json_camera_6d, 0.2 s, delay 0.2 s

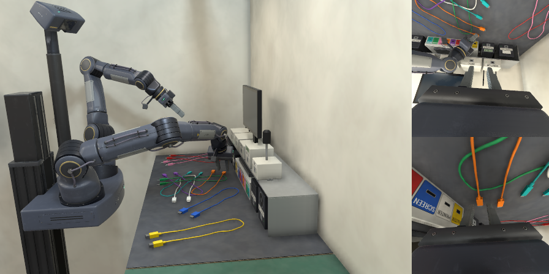R 81 143 1591, 15 74 66, -97 -2 25, 30. L -112 -106 1560, 73 66 20, -8 -21 97, 30. Base. Camera 521, -4 -98 -22
{"right": {"position": [0.081, 0.143, 1.591], "rotation": [-0.198, 0.674, -0.711, -0.968, -0.022, 0.249], "gripper": 0.030}, "left": {"position": [-0.112, -0.106, 1.560], "rotation": [-0.683, 0.723, 0.101, -0.078, -0.210, 0.975], "gripper": 0.030}, "base": [0.000, 0.000, 0.000]}

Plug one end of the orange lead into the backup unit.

{"right": {"position": [0.081, 0.160, 1.594], "rotation": [-0.205, 0.674, -0.709, -0.966, -0.024, 0.257], "gripper": 0.030}, "left": {"position": [-0.112, -0.106, 1.560], "rotation": [-0.683, 0.723, 0.102, -0.078, -0.210, 0.975], "gripper": 0.030}, "base": [0.000, 0.000, 0.000]}
